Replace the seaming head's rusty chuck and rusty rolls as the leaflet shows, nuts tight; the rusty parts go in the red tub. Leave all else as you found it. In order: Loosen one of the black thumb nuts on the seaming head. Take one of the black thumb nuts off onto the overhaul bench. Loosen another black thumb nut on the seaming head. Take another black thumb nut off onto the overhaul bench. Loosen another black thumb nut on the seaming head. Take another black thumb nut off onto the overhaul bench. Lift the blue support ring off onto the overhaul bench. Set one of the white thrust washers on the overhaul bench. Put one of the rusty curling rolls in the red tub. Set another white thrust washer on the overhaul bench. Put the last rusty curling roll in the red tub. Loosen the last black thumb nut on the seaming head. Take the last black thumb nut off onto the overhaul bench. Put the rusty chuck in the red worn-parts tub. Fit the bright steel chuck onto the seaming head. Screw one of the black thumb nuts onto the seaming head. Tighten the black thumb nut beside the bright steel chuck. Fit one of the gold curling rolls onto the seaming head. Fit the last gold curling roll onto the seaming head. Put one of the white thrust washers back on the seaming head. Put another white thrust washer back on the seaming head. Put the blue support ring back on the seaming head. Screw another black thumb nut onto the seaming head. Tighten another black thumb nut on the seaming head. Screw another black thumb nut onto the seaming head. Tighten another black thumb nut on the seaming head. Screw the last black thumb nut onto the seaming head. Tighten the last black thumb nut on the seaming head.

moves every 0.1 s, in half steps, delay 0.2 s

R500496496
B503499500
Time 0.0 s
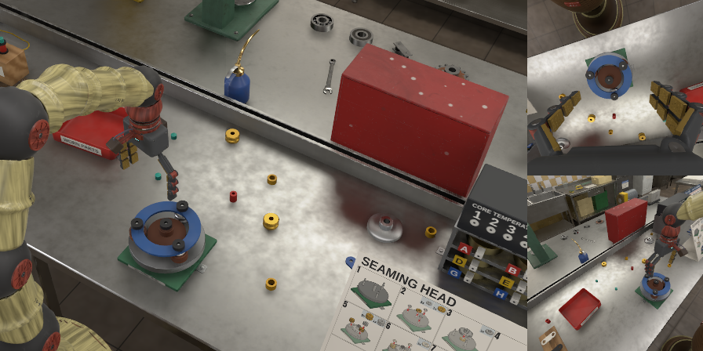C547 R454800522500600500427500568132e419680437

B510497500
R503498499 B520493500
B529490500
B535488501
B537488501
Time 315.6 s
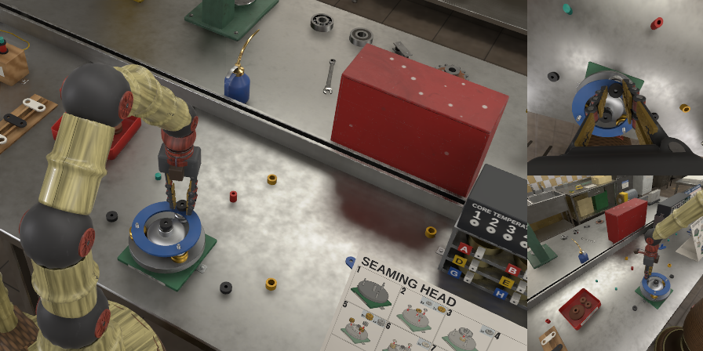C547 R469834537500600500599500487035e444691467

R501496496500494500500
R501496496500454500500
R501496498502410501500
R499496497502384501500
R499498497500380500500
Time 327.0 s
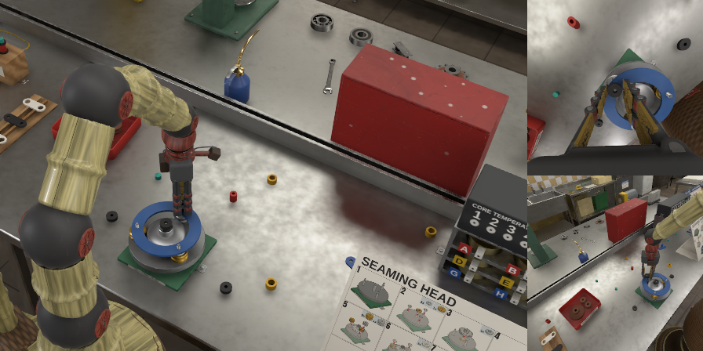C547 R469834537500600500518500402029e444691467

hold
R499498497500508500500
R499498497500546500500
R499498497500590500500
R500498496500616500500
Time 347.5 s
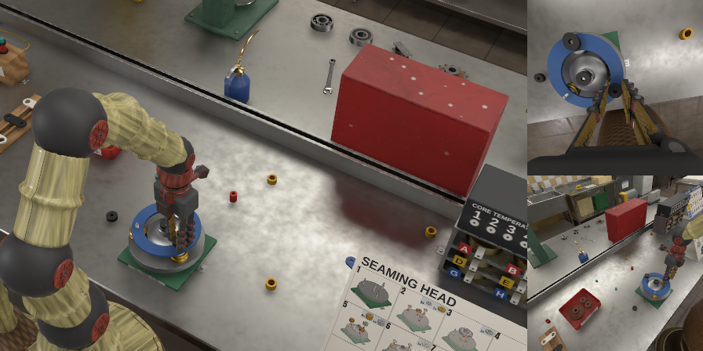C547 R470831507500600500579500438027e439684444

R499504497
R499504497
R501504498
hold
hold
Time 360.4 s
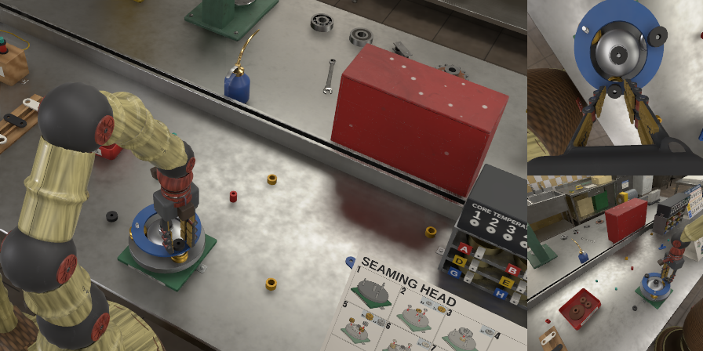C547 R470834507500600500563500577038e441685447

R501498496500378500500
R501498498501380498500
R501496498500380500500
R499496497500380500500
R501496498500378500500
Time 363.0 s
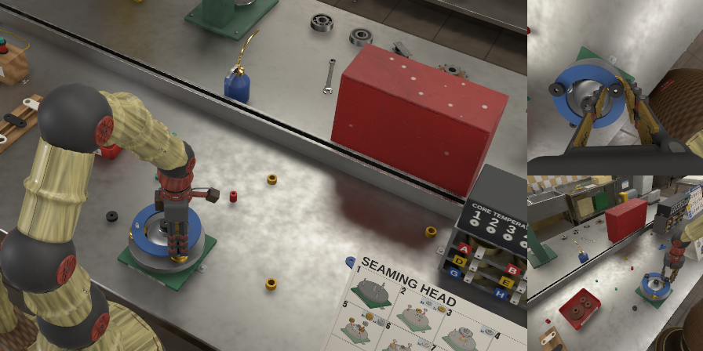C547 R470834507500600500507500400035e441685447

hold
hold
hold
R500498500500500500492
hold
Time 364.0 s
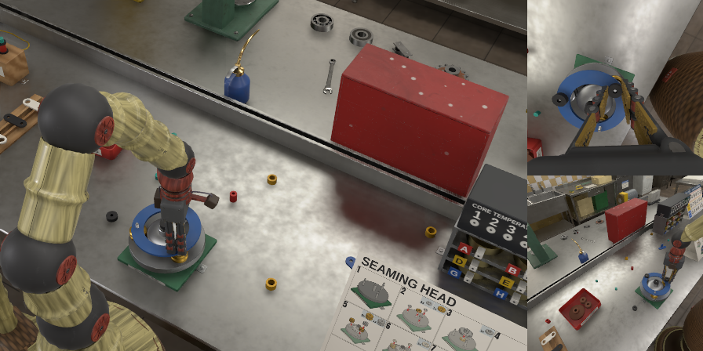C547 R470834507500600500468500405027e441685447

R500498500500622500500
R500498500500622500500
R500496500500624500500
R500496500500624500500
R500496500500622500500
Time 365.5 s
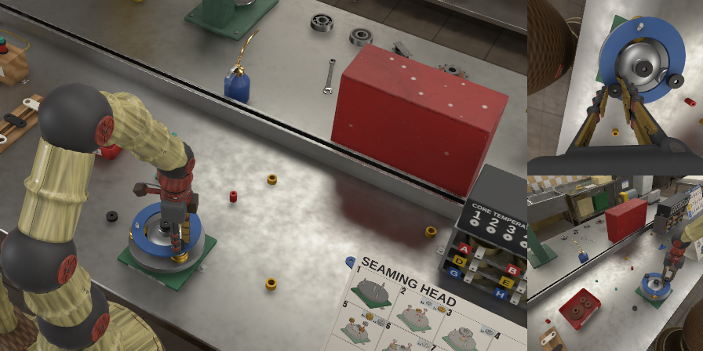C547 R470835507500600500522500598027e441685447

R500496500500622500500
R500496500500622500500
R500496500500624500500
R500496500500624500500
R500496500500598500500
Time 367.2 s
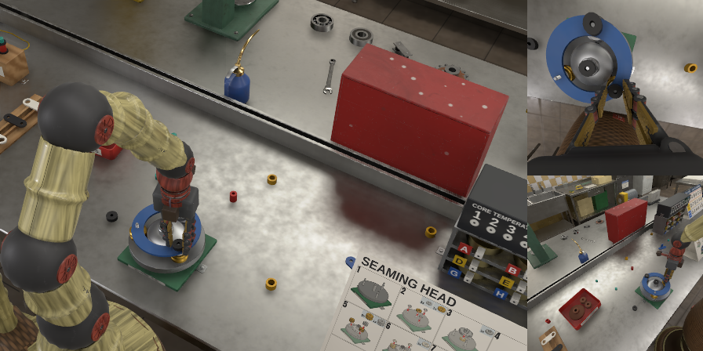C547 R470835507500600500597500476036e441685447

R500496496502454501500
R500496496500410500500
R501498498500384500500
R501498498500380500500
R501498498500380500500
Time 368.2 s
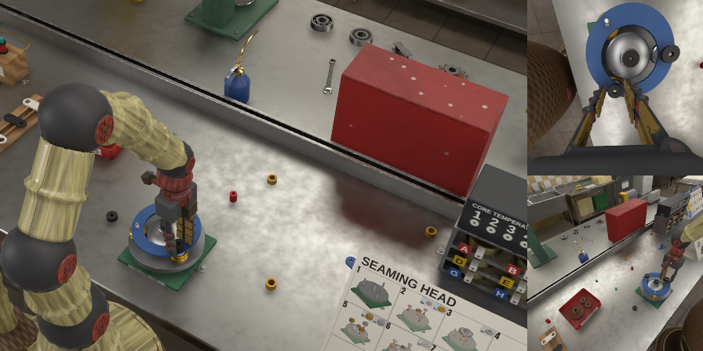C547 R470834507500600500536500593038e440685447

R501498498500378500500
R499496497500378500500
R500496496502378501500
R500496496503380499500
R501498496501380498500
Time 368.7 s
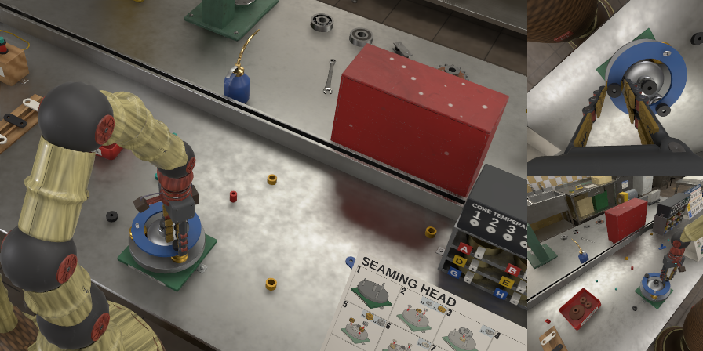C547 R470834507500600500437500578038e441685447

R501498498501380498500
R501498498500378500500
R501496498500378500500
R499496497500378500500
R499496497500380500500
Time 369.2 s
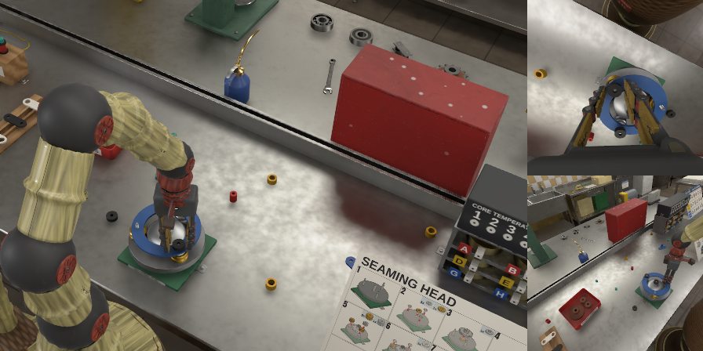C547 R470834507500600500401500484038e441685447

R500498496500380500500
R501498496502388501500
R499498497502426501500
R499496497500468500500
hold
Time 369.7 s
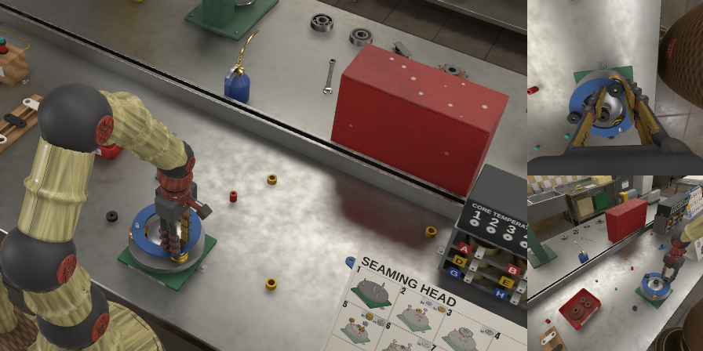C547 R470834507500600500453500412038e441685447

hold
hold
R501498496502500501482
hold
hold
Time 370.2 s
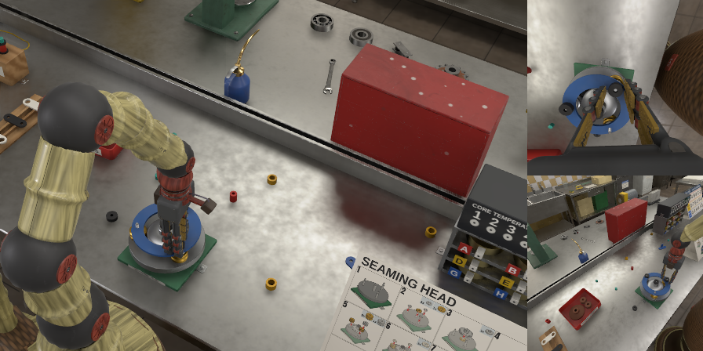C547 R470834507500600500466500406038e441685447

hold
hold
hold
hold
R501496498501500498491
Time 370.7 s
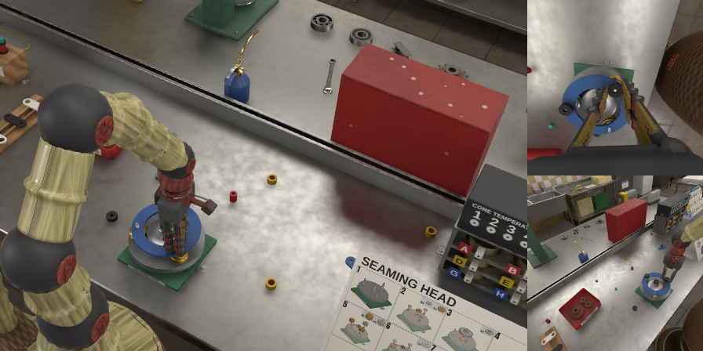C547 R470834507499600500466500406028e441685447

hold
hold
R501496498500526500500
R501496498500570500500
R501496498500606500500
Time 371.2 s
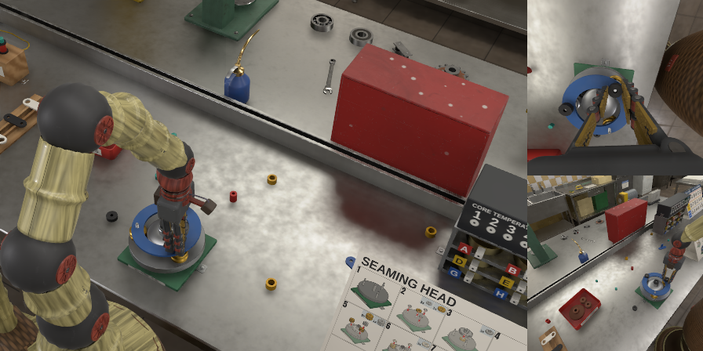C547 R470834507500600500465500406027e440685447

R501496498500620500500
R501496498500622500500
R501496498500622500500
R499496497500620500500
R499496497500620500500
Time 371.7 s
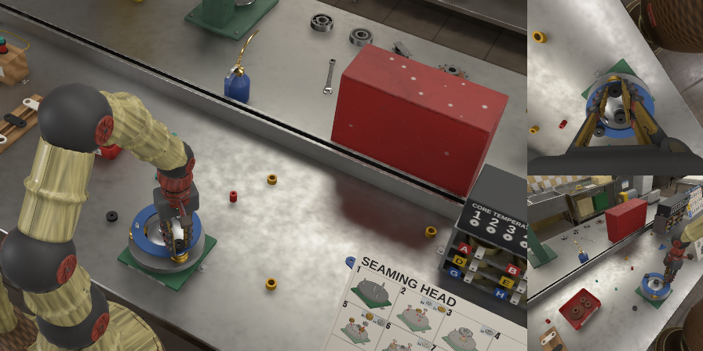C547 R470835507500600500402500481027e441685447

R499496497500622500500
R499496497500622500500
R498496499500622500500
R498496499500620500500
R498496499500620500500
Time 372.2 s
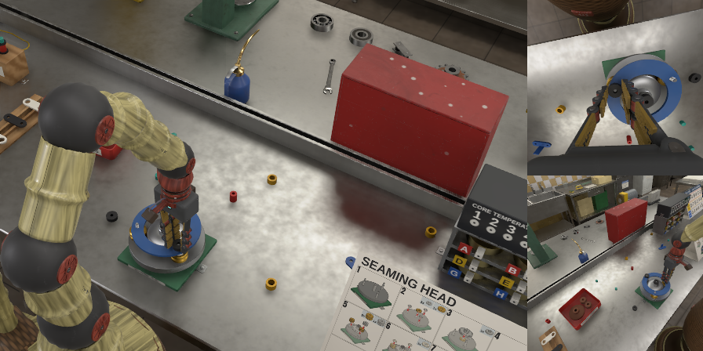C547 R470835507500600500435500576027e441685447

R498496499500622500500
R498496499500622500500
R498496499500622500500
R498496499500622500500
R498496499500622500500
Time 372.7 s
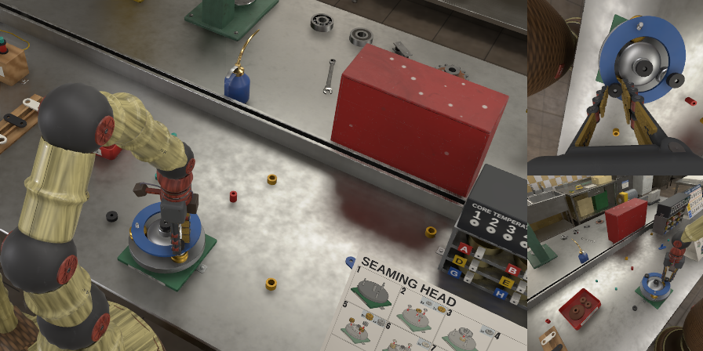C547 R470835507500600500522500597027e441685447

R497496501502622501500
R499496502502624501500
R500496500502624501500
R501496498499624502500
R500492496499600502500
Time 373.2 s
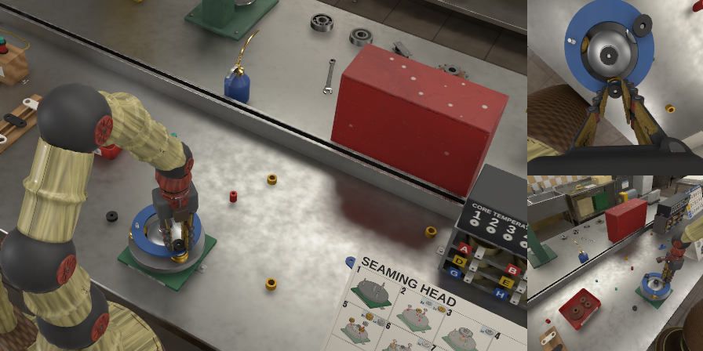C547 R470835507500600500598500520027e441685447

R500488496500558500500
R498488495
hold
hold
R500488496499500502518
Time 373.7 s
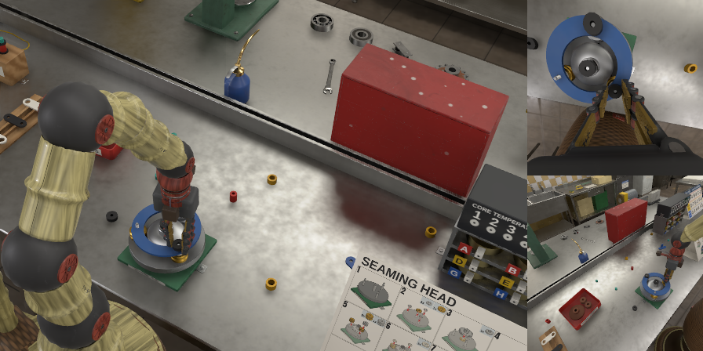C547 R470835507501600500597499476028e440685447

hold
hold
hold
hold
hold
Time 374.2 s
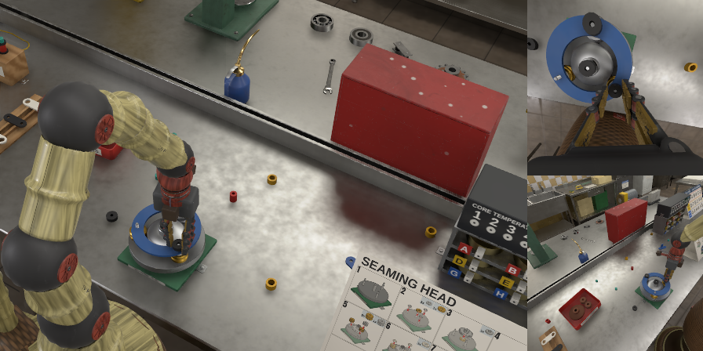C547 R470833507500600500597500475034e440684446

hold
hold
R501486498502496501500
R499466497503488499500
R489454506501466498500
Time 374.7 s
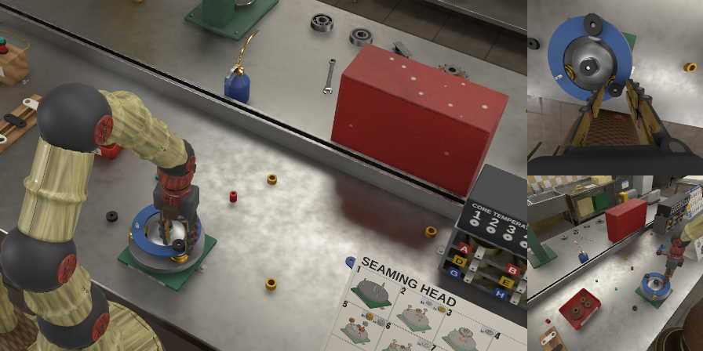C547 R470833507500600500597500476046e440684447

R470458522500438500500
R449472542499414502500
R435486556500402500500
R426496561500400500500
R422498562499400502500
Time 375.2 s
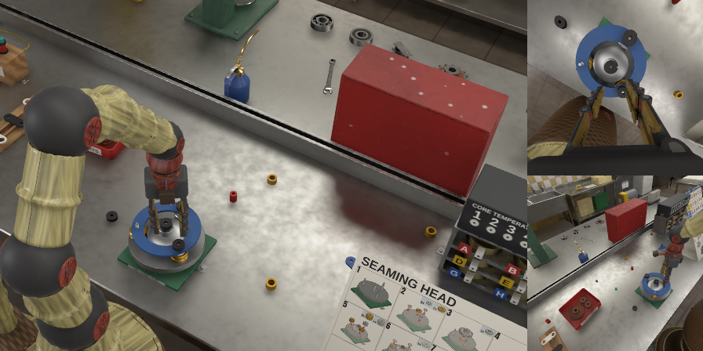C547 R461825514501600500595499531046e436683444

R422498562501400503500
R424496562501398503500
R424498562501398503500
R424498562501398503500
R424500562501400503500
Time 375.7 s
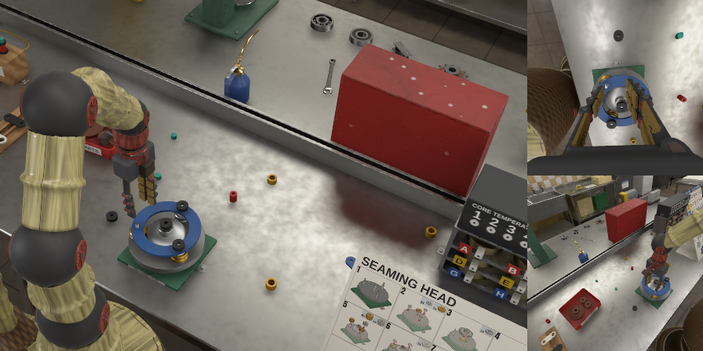C547 R441825530501600499538500593046e433685455

R426500561501400503500
R436512554501400503500
R450532540501398503500
R469558524501398503500
R486580509501400503500
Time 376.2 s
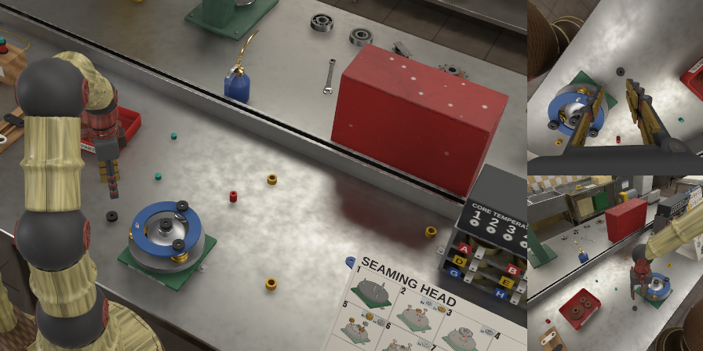C547 R425827544501600499461501592046e428688464

R498586499501408503500
R500578494502420501500
R501560496504442501500
R500542496502468501500
R500524496502488501500
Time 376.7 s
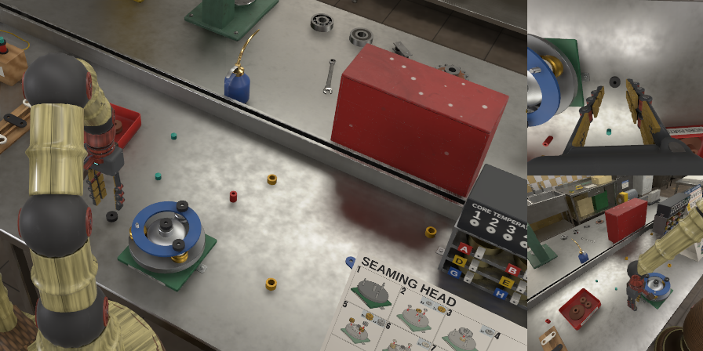C547 R422847546500600500406500534046e426697480

R499508497
hold
hold
hold
hold
hold
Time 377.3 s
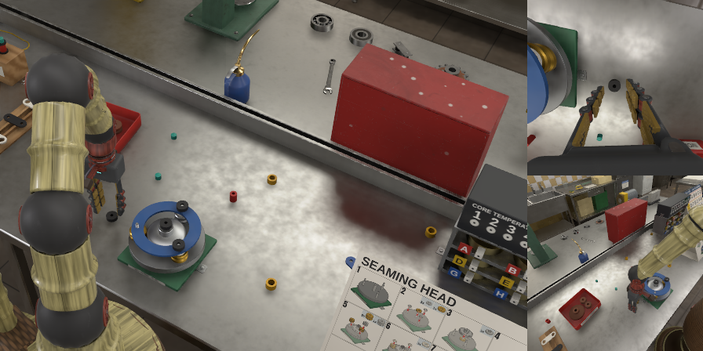C547 R422851546500600500404500529046e426699482

R503508497
R503518497
R501526496
R501522498
R501520498
R501518498
hold
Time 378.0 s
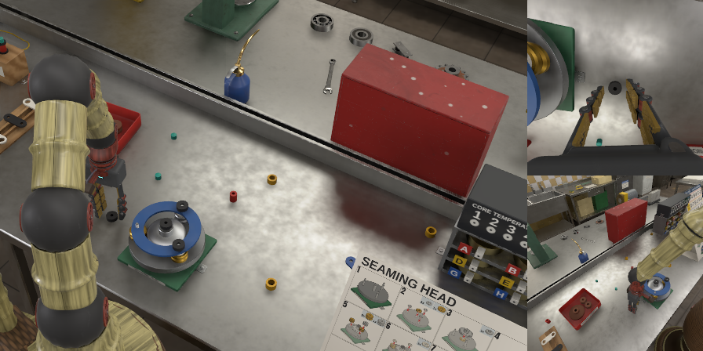C547 R423856546500600500404500529046e426702485

R500502496
hold
hold
hold
R501496498500500500473
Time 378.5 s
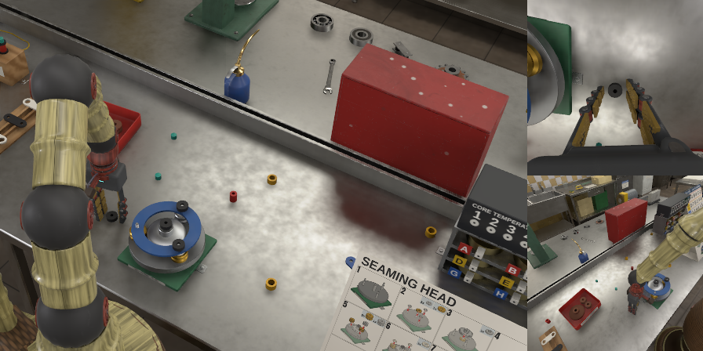C547 R423858546500600500404500529046e426703486

hold
hold
hold
hold
hold
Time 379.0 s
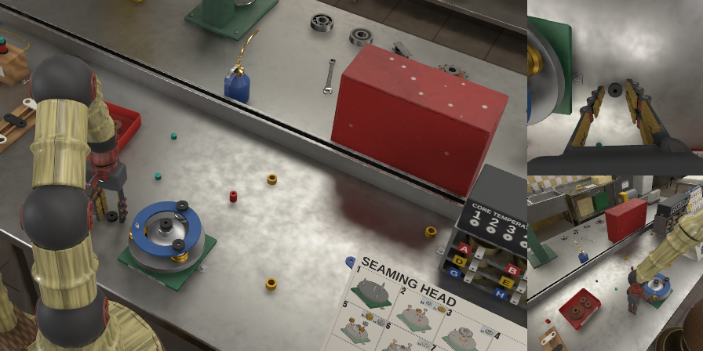C547 R423858546500600500404500529042e426703487

hold
hold
hold
hold
hold
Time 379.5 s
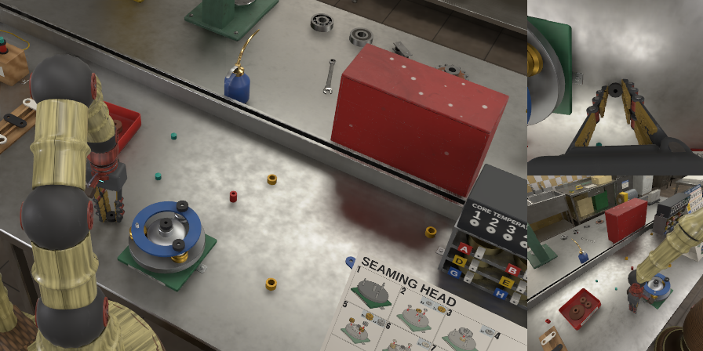C547 R423858546500600500404500529028e426703487

hold
R499476497500492500500
R499456497500480500500
R499434497500452500500
R500428496500424500500
R500420500500404500500
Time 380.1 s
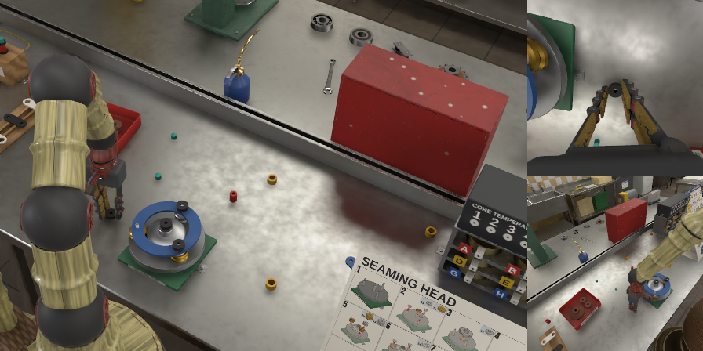C547 R423853546500600500402500520027e426699482

R501420498500398500500
R501418498500396500500
R501420496500396500500
R506428490500396500500
R513442477500396500500
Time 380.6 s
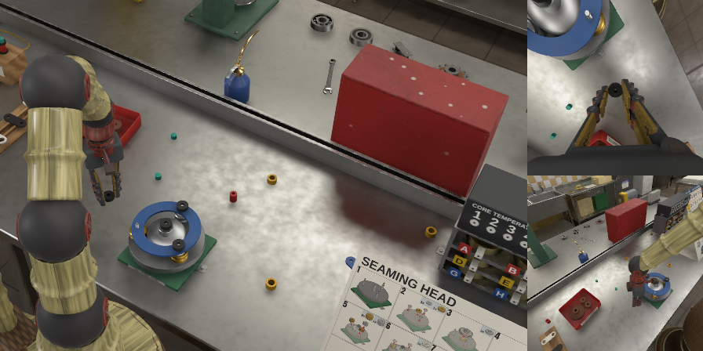C547 R423834546500600501419500441027e427691470

R524462462500396500500
R533478449501396498500
R538492436501396498500
R542494433501396498500
R542496431498396499500
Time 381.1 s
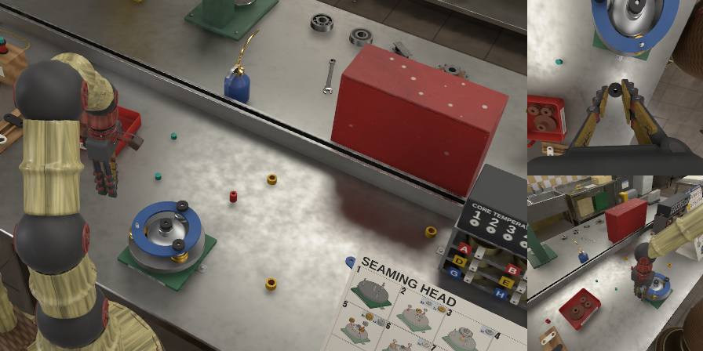C547 R427824540499600501487500401027e429686460

R542498431498396499500
R542498433499396497500
R539500438501402498500
R527506455501420498500
R515516474500442500500
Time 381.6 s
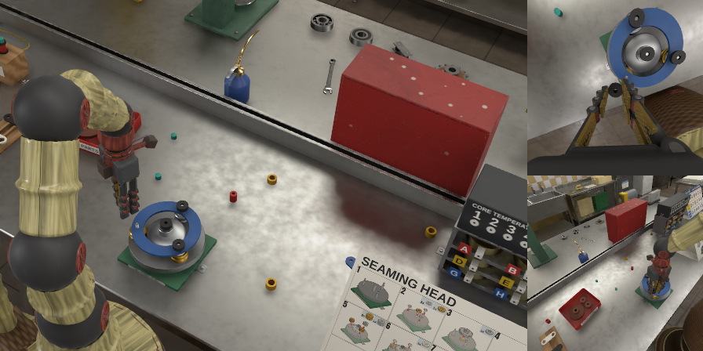C547 R439824522500600501576500435027e432683445

R504520491498468499500
R501520498
R501510498
hold
R500496494
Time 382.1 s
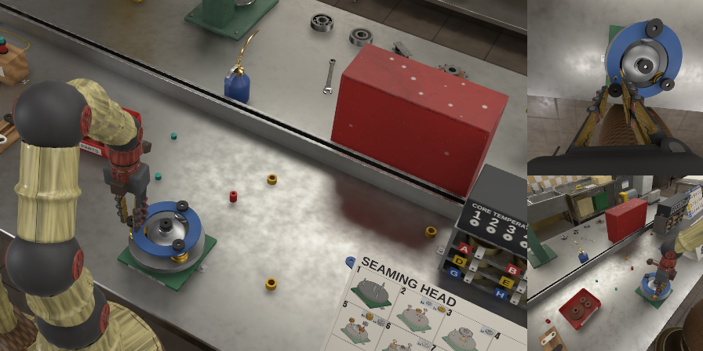C547 R442829518500600500594500465027e433684447

hold
hold
hold
hold
hold
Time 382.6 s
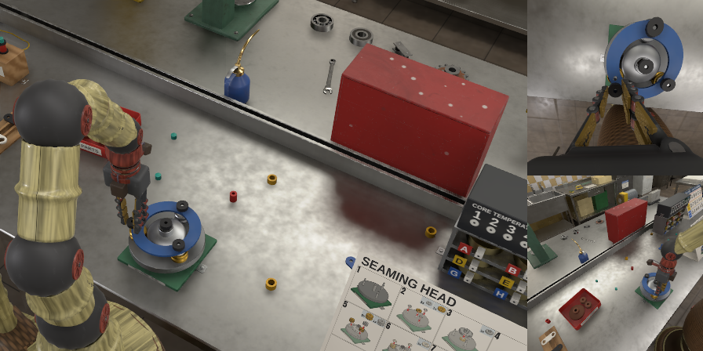C547 R442829518500600500593500464027e433684447

R500498500
R503498503
R505500509
R506500511
R505502510
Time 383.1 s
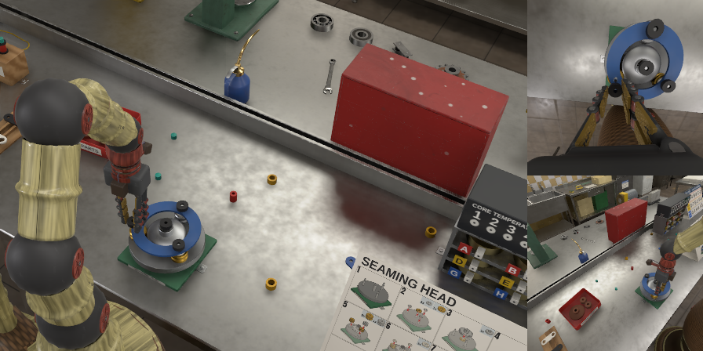C547 R442829519500600500593500464027e433684448

R503500508
R503500503
R504500501
R503502499
R501502498
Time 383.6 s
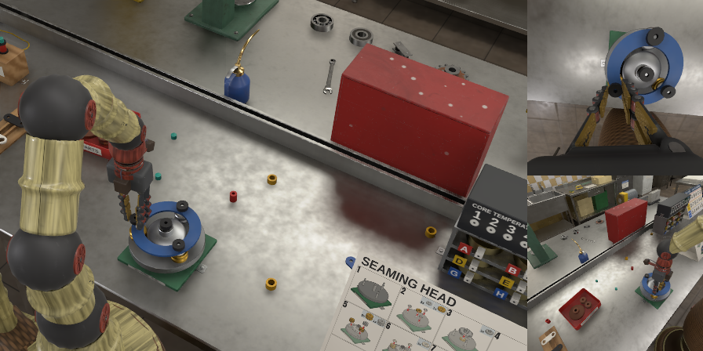C547 R443830521500600500593500464027e433685451

hold
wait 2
R499500497
R501502496
R501504496
R501502498
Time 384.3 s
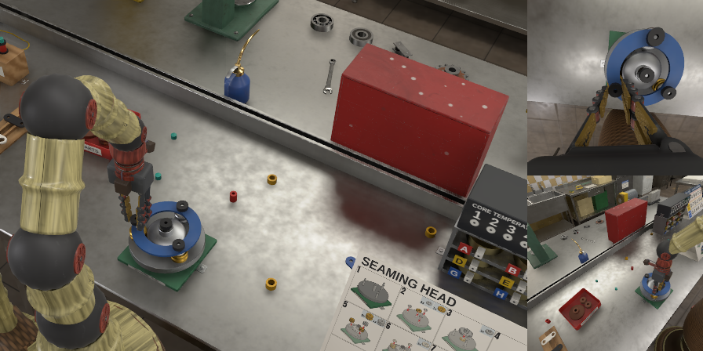C547 R443831521500600500593500464027e433685452

R499504497
R499502497
hold
hold
R501500496
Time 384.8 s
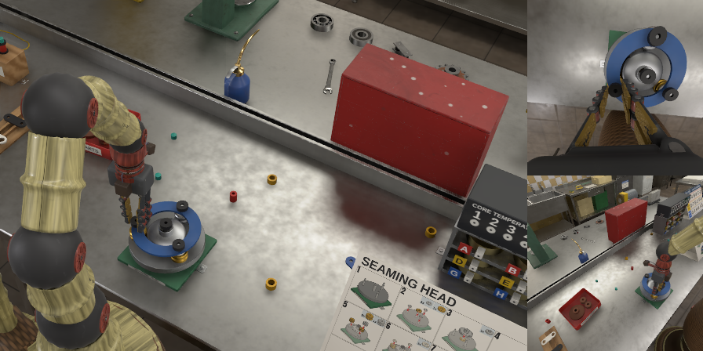C547 R443833522500600500593500464027e434686453

R501504498
R499506497
R499504497500506500500
R499504497502546501500
R499504497500590500500
R499504497500616500500
